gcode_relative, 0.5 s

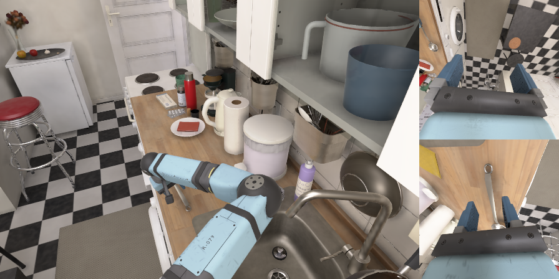R 606 -505 101, 12 -36 -93, -11 92 -37, 48. L 511 -15 574, 0 0 -100, 0 100 0, 94. Camera -119 -410 846, 77 -25 -59, -34 -94 -4

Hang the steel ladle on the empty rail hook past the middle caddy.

T1 G91 G1 X23.6 Y-15.3 Z-46.4 A-0.4 B-0.3 C-0.1 S36.0
T2 G91 G1 X0.0 Y-0.1 Z0.0
